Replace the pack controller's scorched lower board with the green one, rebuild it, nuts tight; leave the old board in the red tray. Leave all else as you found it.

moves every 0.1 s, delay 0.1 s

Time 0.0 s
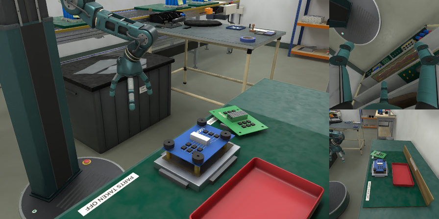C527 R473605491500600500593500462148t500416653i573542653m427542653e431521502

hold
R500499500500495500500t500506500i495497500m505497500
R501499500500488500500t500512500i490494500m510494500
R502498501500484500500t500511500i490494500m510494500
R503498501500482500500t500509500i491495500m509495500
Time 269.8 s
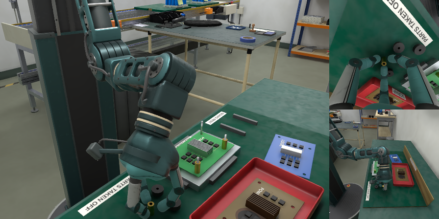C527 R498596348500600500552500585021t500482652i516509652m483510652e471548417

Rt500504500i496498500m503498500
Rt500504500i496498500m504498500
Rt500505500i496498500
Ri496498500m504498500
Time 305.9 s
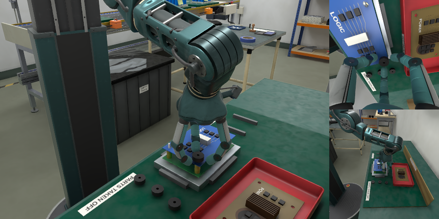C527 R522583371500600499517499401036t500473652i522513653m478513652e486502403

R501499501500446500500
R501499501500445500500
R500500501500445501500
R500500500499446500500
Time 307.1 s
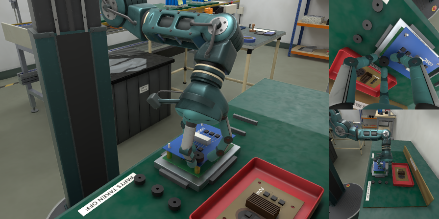C527 R522583371500600500546500589036t500473652i522513653m478513652e478518427

R499500500500447499500
R499500500500449499500
R500500499499459500500t500504500i496498500m503498500
R500501499499478500500t500505500m504498500
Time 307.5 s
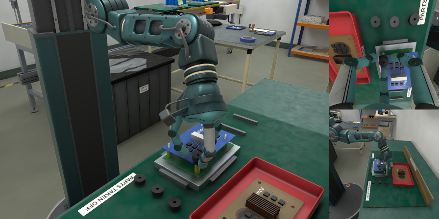C527 R522583372500600501468499595036t500473652i522513653m478513652e468522432

R500502499t500505500i495497500
Rt500505500i496497500m504498500
R500501500500500500500t500501500i498499500m501499500
Rt500504498i494497497m506497498
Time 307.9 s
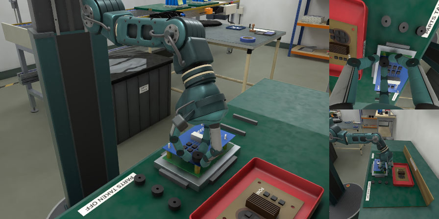C527 R522584371500600500450500587025t500479652i518510653m481511652e466522433

Rt500508497i490494495m510494496
R499500500500508500500t500505498i494496497m506497497
R500499500500526500500t500505498i493496497m506496497
R500499501500541500500t500506497i492495496m508496496
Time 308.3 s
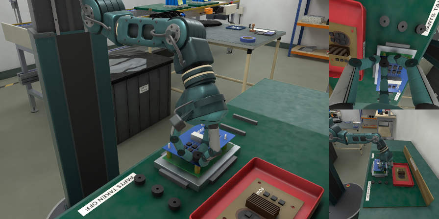C527 R522584371500600500459500591021t500481652i516509652m484509652e467522433

R500500501500550500500t500507497i491495495m509495495
R500500500500554500500t500508497i489494495m510494495
R500499500500555500500t500509496i488493494m511493494
R500499500500555500500t500509496m512493494
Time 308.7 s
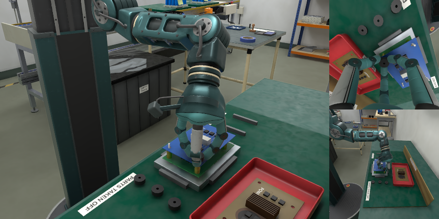C527 R522584371500600500534500594020t500482652i515509652m484509651e475520429

R500499500501555500500
R500499500501554500500
R500499500500554500500
R500499500500555501500
